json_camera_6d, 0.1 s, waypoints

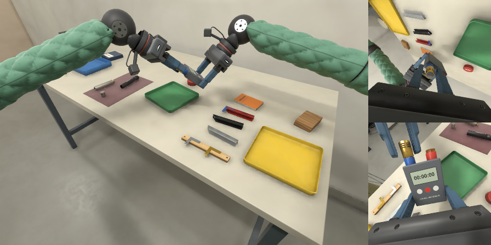R 58 -161 665, -63 68 37, -24 -62 74, 70. L -17 -180 595, 76 35 54, -49 -24 84, 31. Camera 440, 0 -77 -64
{"right": {"position": [0.058, -0.161, 0.665], "rotation": [-0.739, -0.381, -0.555, -0.239, -0.623, 0.745], "gripper": 0.070}, "left": {"position": [-0.017, -0.180, 0.595], "rotation": [-0.429, 0.903, 0.011, -0.486, -0.241, 0.840], "gripper": 0.031}}

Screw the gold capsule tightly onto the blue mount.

{"right": {"position": [0.059, -0.161, 0.664], "rotation": [-0.744, -0.381, -0.549, -0.232, -0.623, 0.747], "gripper": 0.060}, "left": {"position": [-0.017, -0.181, 0.595], "rotation": [-0.265, 0.933, -0.243, -0.595, 0.040, 0.803], "gripper": 0.031}}
